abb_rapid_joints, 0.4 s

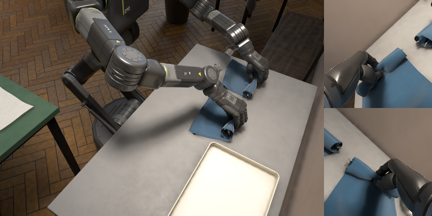R joints 88 32 -114 88 28 -47 90, 612 -143 19, 21 1 -98, 98 5 21, 3, tips 16 38 123, 22 55 127, 4 56 125, -13 56 122, -29 56 110. L joints 49 23 -51 83 20 -58 37, 626 103 21, 20 -3 -98, -96 19 -20, 2, tips 19 -38 123, 21 -55 127, 5 -54 126, -12 -53 121, -29 -57 110. Torso joints 281. Base. Camera 640 -800 767, -30 58 -75, 88 48 1
T_ROB_R: MoveAbsJ [87.7,32.4,-113.6,88.5,28.5,-47.3,89.6], vmax, fine, tool0;
T_ROB_R: g_MoveTo 3.0;
T_ROB_R: Set_thumb [15.7,37.9,123.4];
T_ROB_R: Set_index [21.7,55.4,126.6];
T_ROB_R: Set_middle [3.9,56.3,124.7];
T_ROB_R: Set_ring [-12.6,56.3,122.4];
T_ROB_R: Set_little [-28.8,56.1,110.4];
T_ROB_L: MoveAbsJ [49.1,22.9,-51.2,83.0,20.2,-58.4,37.1], vmax, fine, tool0;
T_ROB_L: g_MoveTo 1.7;
T_ROB_L: Set_thumb [18.6,-37.9,123.4];
T_ROB_L: Set_index [20.7,-55.3,126.6];
T_ROB_L: Set_middle [4.7,-54.0,125.8];
T_ROB_L: Set_ring [-12.5,-53.0,121.3];
T_ROB_L: Set_little [-29.1,-56.5,110.5];
Set_torso [280.7];
Set_base [0.0,0.0,0.0];

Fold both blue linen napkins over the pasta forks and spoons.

T_ROB_R: MoveAbsJ [87.7,32.4,-113.6,88.5,28.4,-47.3,89.6], vmax, fine, tool0;
T_ROB_R: g_MoveTo 43.9;
T_ROB_R: Set_thumb [15.0,15.5,124.0];
T_ROB_R: Set_index [20.7,75.4,125.6];
T_ROB_R: Set_middle [3.9,75.0,125.7];
T_ROB_R: Set_ring [-13.0,74.4,121.8];
T_ROB_R: Set_little [-27.4,76.9,109.0];
T_ROB_L: g_MoveTo 42.6;
T_ROB_L: Set_thumb [14.4,-17.9,123.7];
T_ROB_L: Set_index [21.0,-74.1,125.0];
T_ROB_L: Set_middle [4.1,-74.3,125.0];
T_ROB_L: Set_ring [-12.5,-75.0,122.3];
T_ROB_L: Set_little [-28.0,-76.9,109.0];
Set_base [0.1,0.1,0.0];
